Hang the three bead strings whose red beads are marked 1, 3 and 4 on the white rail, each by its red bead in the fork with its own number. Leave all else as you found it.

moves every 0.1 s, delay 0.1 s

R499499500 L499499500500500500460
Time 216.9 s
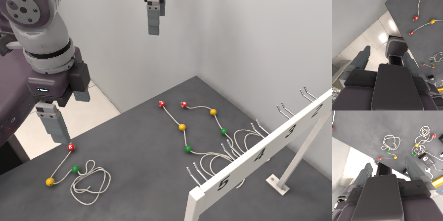C548 R455597335501600500485500401094e395503332 L492600426499600500484500401094e431509426

R499499494499502497500 L500501498500496497460
R498500486496506492500 L502503495500490493460
R495500474495511492500e484497498 L502506491499482491480
R492499465495515497500e492495498 L501508487498475492500e496498498
R491498457496518501500 L501511484497470495500e499502495
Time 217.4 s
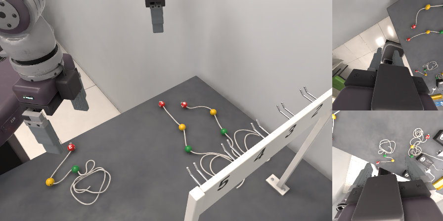C548 R453597325508599493471496404094e390502332 L493603423510600500508500400033e429508424

R490500452496520501500 L503513483496467497500
R490500454498520500500 L502514483496466499500
R491499459501518498500 L501513483496466501500
R492499468505515500500 L500513483496466503500
R493499478508511504500 L500514483496465504500
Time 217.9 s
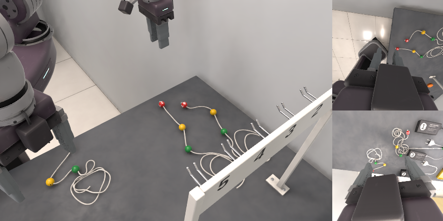C548 R448597305506599492444497417094e390502331 L494609414510599501559495419033e432510422

R496499488507506505500 L500514483496465504500
R498499495 L500514483497466503500
R499499499500501501500 L500513483497466502500
L500513483498465501500
L501515484498465500500
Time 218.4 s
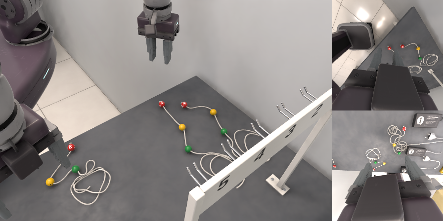C548 R447597300501600500437500422094e394503328 L494617405504600500595496470033e439514417

L501518484498466500500
L501522484498467501500
L501526485499469501500
L500526488499475501500
L499522491499482502500
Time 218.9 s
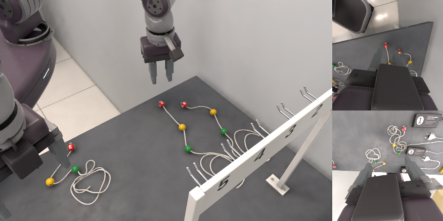C548 R447597300501600499437500422094e394503328 L495629397502600501596498528033e446520412

L499514495499490502500
L499506498
hold
hold
hold
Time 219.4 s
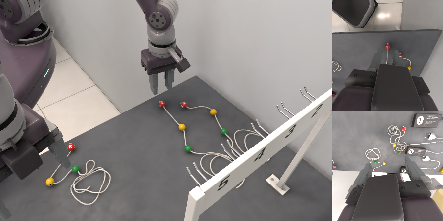C548 R447597300501600499437500422094e394503328 L494634395500600500592500540033e450525410

hold
hold
R498499501 L499498501
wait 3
L499500500
L499507500
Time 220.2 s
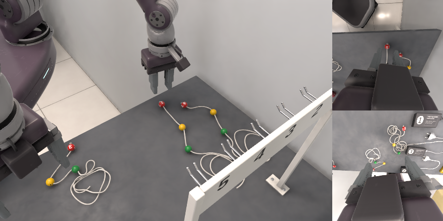C548 R447597300501600499437500422094e394503328 L494634395500600500592500540033e450524410

L499515499
L499521499
L499524499
L500521499500499499500
L499517500
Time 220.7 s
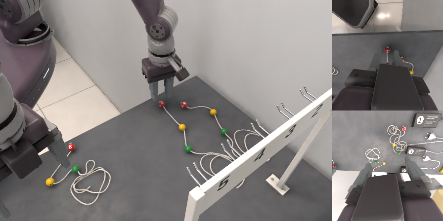C548 R447597300501600499437500422094e394503328 L494643395499600500592501540033e455531408

L499514500
L499512500
L499507501
hold
hold
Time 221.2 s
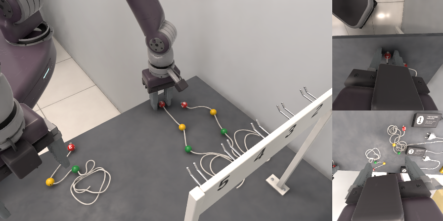C548 R447597300501600499437500422094e394503328 L494650394500600500591500541033e457534407

L499499500500500500497
hold
L500499500500500500497
hold
L499499500500500500497
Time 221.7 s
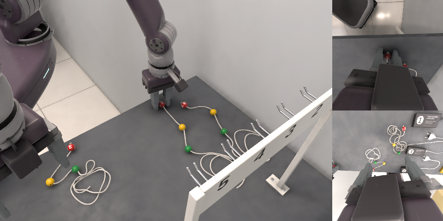C548 R447597300501600499437500422094e394503328 L494650394500600500591500541028e457534407

hold
L499499501500500500497
hold
L500499501500500500497
hold
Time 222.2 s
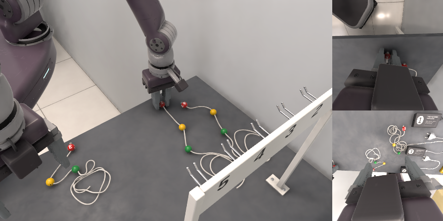C548 R447597300501600499437500422094e394503328 L494649395500600500591500541019e457534407

L499500500500500499497
hold
L499499500500500500497
hold
hold
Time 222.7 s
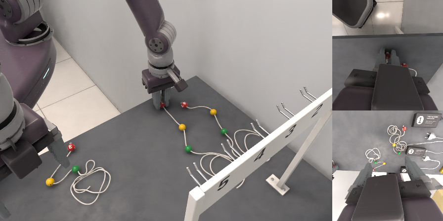C548 R447597300501600499437500422094e394503328 L494649394500600500591500541017e457534407

hold
L499489500
L499478500499501500500
L501470498498505499500
L504468495497511497500
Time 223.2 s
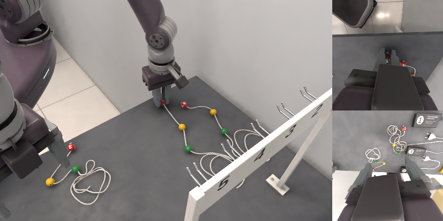C548 R447597300501600499437500422094e394503328 L494644394500600500592500540017e454529408

L508467491495519494500
L511469488494526492500
L513470486493531490500
L514471484493532489500
L514471484494532487500
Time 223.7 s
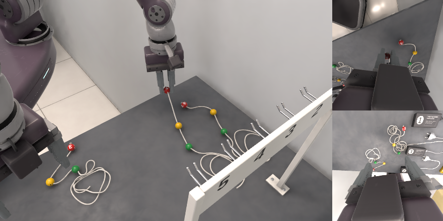C548 R447597300501600499437500422094e394503328 L500628388511599487599489499017e446521411

L513471484495532486500
L513470484496532484500
L514470484497532483500
L514470485498531482500
L514470485498530481500
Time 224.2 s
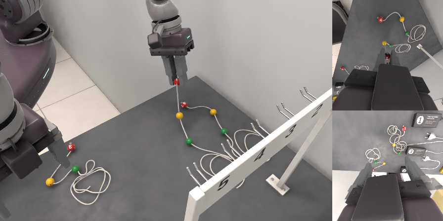C548 R447597300501600499437500422094e394503328 L507614380523593471581465452017e441518413

L513470485499529480500
L514469484500529479500
L515469483501528478500
L516470483502527477500
L516470482503526475500
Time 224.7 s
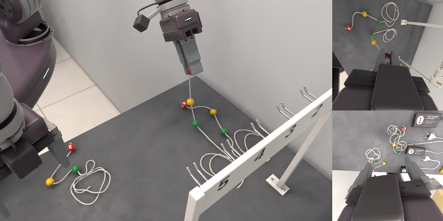C548 R447597300501600499437500422094e394503328 L514599372535582455530444422017e437516415

L517469480503525474500
L520469478504524474500
L522469477505523473500
L524471475505521472500
L527471473505520472500
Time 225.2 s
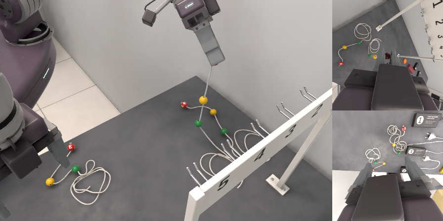C548 R447597300501600499437500422094e394503328 L526582359547565440463453420017e438520414

L529473471506517474500
L530476470506515475500
L529478471505513476500
L528479473505511477500
L522482478504508482500
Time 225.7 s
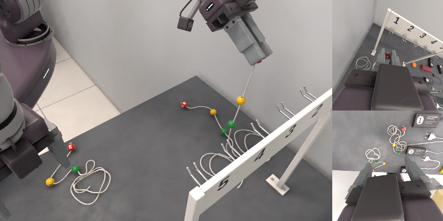C548 R447597300501600499437500422094e394503328 L540571345553550432429482432017e446527409

L515487484503506487500
L508493492501503492500
hold
hold
hold
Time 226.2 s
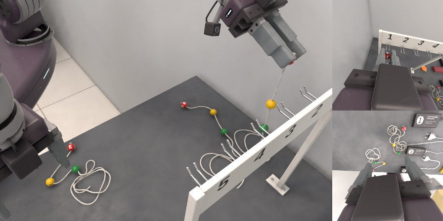C548 R447597300501600499437500422094e394503328 L547566338555543428421501439017e451533405

hold
hold
hold
hold
hold
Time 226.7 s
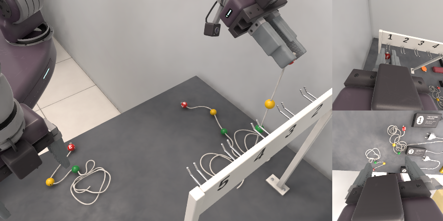C548 R447597300501600499437500422094e394503328 L547566338556542428421501439017e451533405

hold
hold
hold
hold
hold
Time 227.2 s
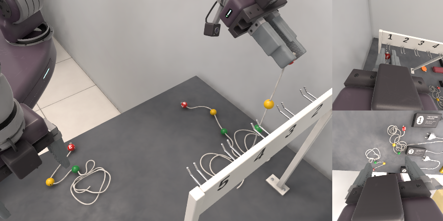C548 R447597300501600499437500422094e394503328 L547566338556542429421500439017e451533405

hold
hold
hold
hold
hold
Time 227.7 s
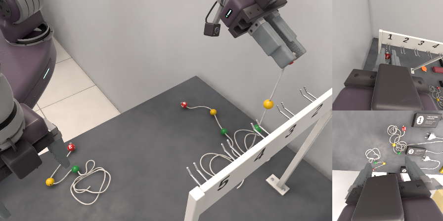C548 R447597300501600499437500422094e394503328 L547566338556542429421500439017e451533405

hold
hold
hold
hold
hold
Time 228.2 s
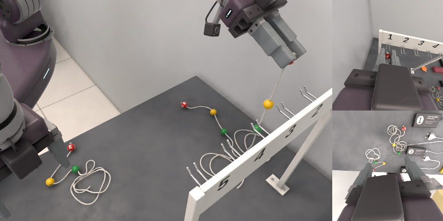C548 R447597300501600499437500422094e394503328 L547566338556542429421500439017e451533405

hold
hold
hold
hold
hold
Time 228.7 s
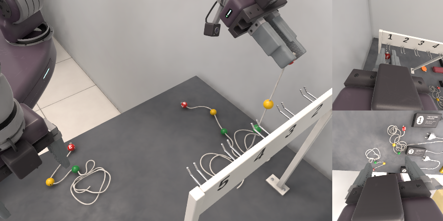C548 R447597300501600499437500422094e394503328 L547566338556542429421500439017e451533405

hold
hold
hold
hold
hold
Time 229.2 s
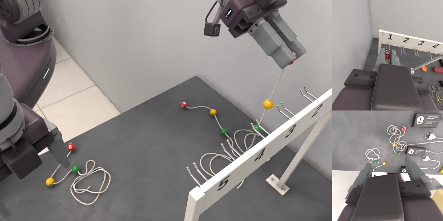C548 R447597300501600499437500422094e394503328 L547566338556542429421500439017e451533405

hold
hold
hold
hold
hold
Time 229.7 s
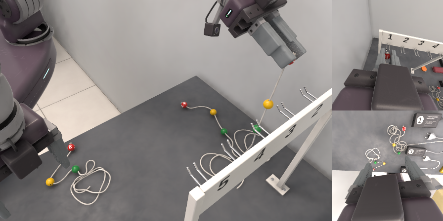C548 R447597300501600499437500422094e394503328 L547566338556542429421500439017e451533405

hold
hold
hold
hold
hold
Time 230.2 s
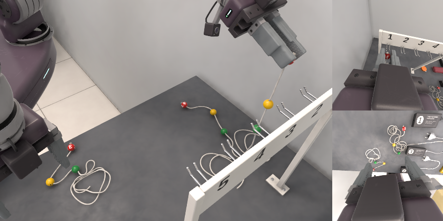C548 R447597300501600499437500422094e394503328 L547566338556542429421500439017e451533405

hold
hold
hold
L503502494
L507505487500501500500
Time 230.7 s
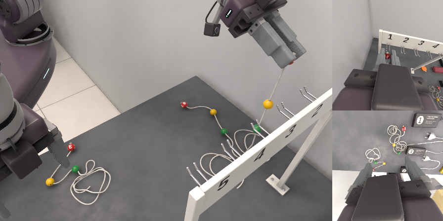C548 R447597300501600499437500422094e394503328 L547566338556542429421500439017e451533405

L510506483
L510505484
L510503485499500500500
L509501486
L509502488
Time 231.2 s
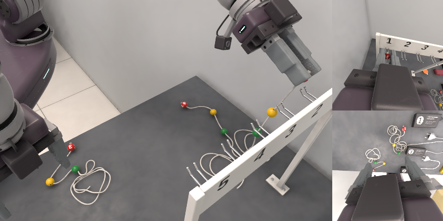C548 R447597300501600499437500422094e394503328 L553569329554543428420500440017e459540399

L507504490
L504507494
L501507498
L499505500
hold
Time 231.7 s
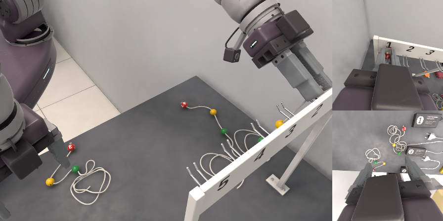C548 R447597300501600499437500422094e394503328 L556573325555543428420500440017e461544397

hold
hold
hold
hold
hold
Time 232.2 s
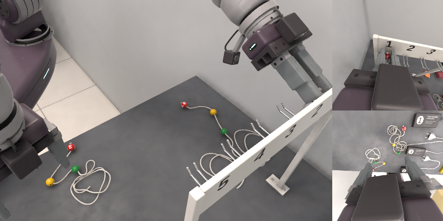C548 R447597300501600499437500422094e394503328 L556573325555542428420500440017e461544397

hold
hold
hold
hold
hold
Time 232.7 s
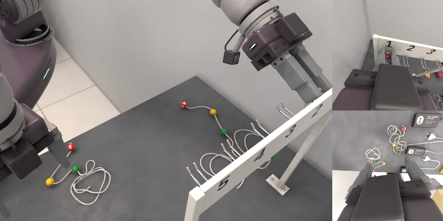C548 R447597300501600499437500422094e394503328 L556573325555542428420500440017e461544397

hold
hold
hold
hold
hold
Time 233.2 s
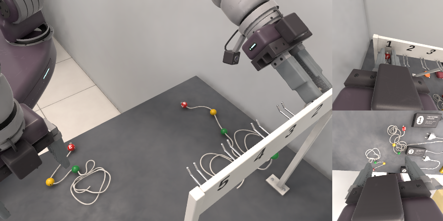C548 R447597300501600499437500422094e394503328 L556573325555542428420500440017e461544397

hold
hold
hold
hold
hold
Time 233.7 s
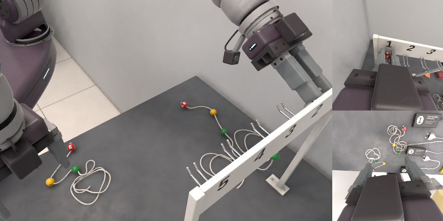C548 R447597300501600499437500422094e394503328 L556573325555542428420500440017e461544397

hold
hold
hold
hold
hold
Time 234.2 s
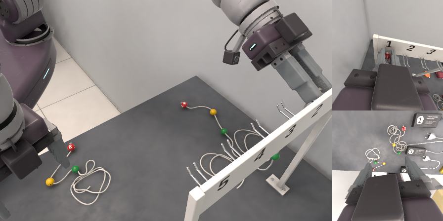C548 R447597300501600499437500422094e394503328 L556573325555542428420500440017e461544397

hold
hold
hold
L499499501500500500516
hold
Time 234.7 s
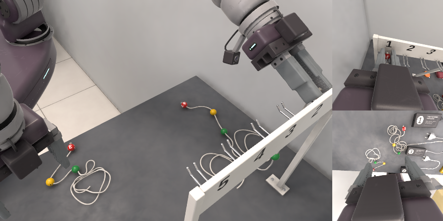C548 R447597300501600499437500422094e394503328 L556573325555542428420500440017e461544397

hold
hold
hold
L495497506
L489496514
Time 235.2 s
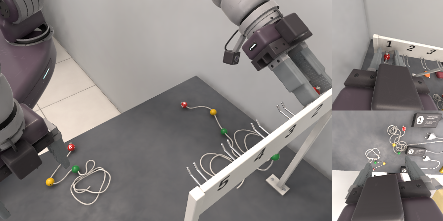C548 R447597300501600499437500422094e394503328 L556573325555542428420500440033e461544398

L480495525499499502500
L474496533498497506500
L474503535496493515500
L477513532494489524500
L482519527493485529500
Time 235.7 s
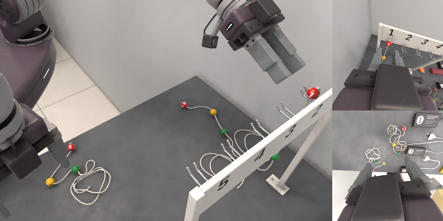C548 R446597300501600500437500422094e394503328 L546572338554545429424490436033e452534405

L486521522493483529500
L487522520493482529500
L487521519493481528500
L487521520494480528500
L488521519495479527500
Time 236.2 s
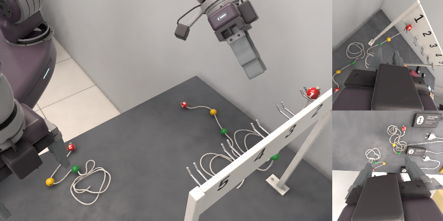C548 R447597300501600499437500422094e394503328 L539583349547562438462451422033e449527408

L488521519495477526500
L488520520496476525500
L487520520497476524500
L487520520497475523500
L487520520497474522500
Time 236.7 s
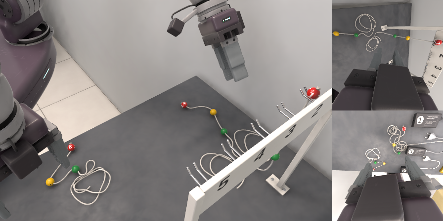C548 R447597300501600499437500422094e394503328 L532595360537579451527441424033e450524409

L487520520498473522500
L488519519499473521500
L487520519500472519500
L487520519501471518500
L487519520501471518500
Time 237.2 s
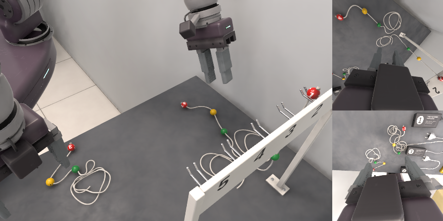C548 R447597300501600499437500422094e394503328 L527604369528589464574456448033e451524410

L487518520502470517500
L487519520503470516500
L487520519504469514500
L487521520504469513500
L487523520505468512500
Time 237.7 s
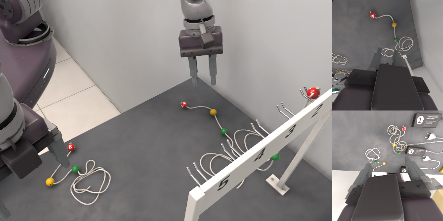C548 R447597300501600499437500422094e394503328 L521615380515597480599483496033e453526410

L487526520506468511500
L488530518507470510500
L489531517507473508500
L491527514506478506500
L493520510504484504500
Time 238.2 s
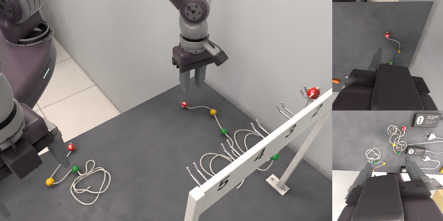C548 R447597300501600499437500422094e394503328 L515629389503600496588499547033e458532408

L496511506502491502500
hold
hold
L499499500
hold
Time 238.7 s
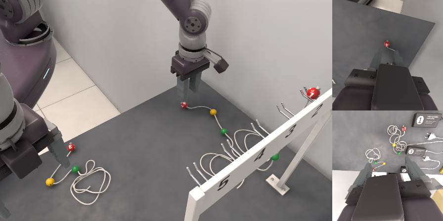C548 R447597300501600499437500422094e394503328 L513635392500600500580500560033e461535408

L499499500
hold
hold
hold
hold
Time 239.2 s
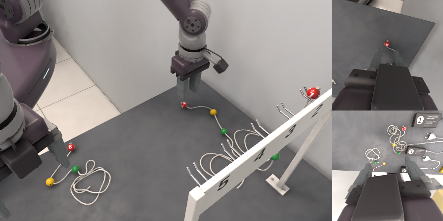C548 R447597300501600499437500422094e394503328 L513635392500600500580500560033e461535408

hold
hold
hold
hold
hold
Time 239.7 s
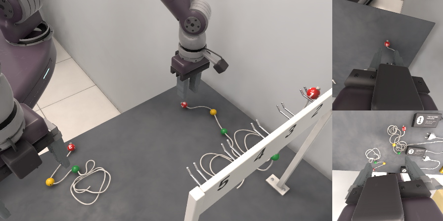C548 R447597300501600499437500422094e394503328 L513635392500600500580500560033e461535408

hold
hold
hold
hold
hold
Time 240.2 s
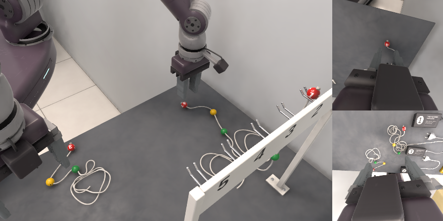C548 R447597300501600499437500422094e394503328 L513635392500600500580500560033e461535408

hold
hold
hold
hold
hold
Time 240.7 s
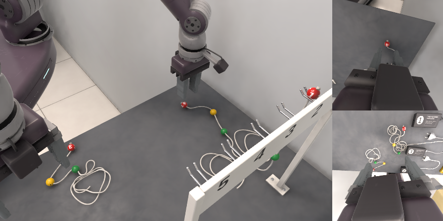C548 R447597300501600499437500422094e394503328 L513635392500600500580500560033e461535408

hold
hold
hold
hold
hold
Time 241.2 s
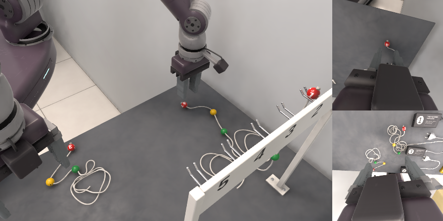C548 R447597300501600499437500422094e394503328 L513635392500600500580500560033e461535408

hold
hold
hold
hold
hold
